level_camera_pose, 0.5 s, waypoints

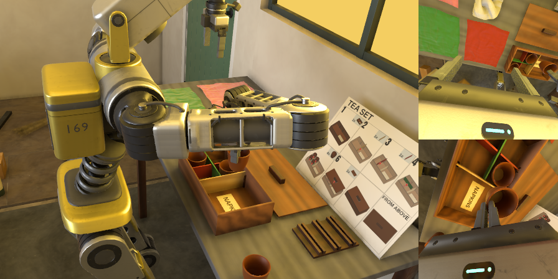R 119 647 932, 7 98 16, 39 -18 90, 5. L 43 452 1295, 0 100 0, 37 0 -93, 110. Base. Camera 803, 4 53 84, 100 -7 0
R530662483507598516539482590005 L511613574500600500537500407110 B500500500

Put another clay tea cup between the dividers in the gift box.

R519665512507598517539482590005
